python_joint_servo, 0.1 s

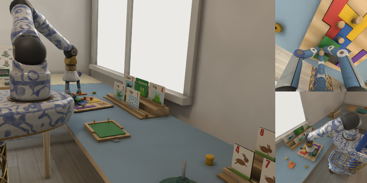R joints -89 57 -51 102 57 50 94, 349 374 784, 2 0 -100, 13 -99 0, 8, tips 0 -12 145, 12 7 146, -9 6 145. Torso joints 497. Base. Camera -138 -970 1127, 56 80 -21, 82 -56 6
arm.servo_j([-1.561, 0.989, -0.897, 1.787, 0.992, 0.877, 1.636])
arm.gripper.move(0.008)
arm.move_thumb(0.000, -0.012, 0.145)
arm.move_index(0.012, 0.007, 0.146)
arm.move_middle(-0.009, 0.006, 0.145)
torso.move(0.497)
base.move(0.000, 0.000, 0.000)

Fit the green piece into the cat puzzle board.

arm.servo_j([-1.558, 0.990, -0.887, 1.798, 0.998, 0.863, 1.617])
arm.gripper.move(0.000)
arm.move_thumb(0.000, -0.002, 0.140)
arm.move_index(-0.003, -0.001, 0.136)
arm.move_middle(0.006, -0.002, 0.137)
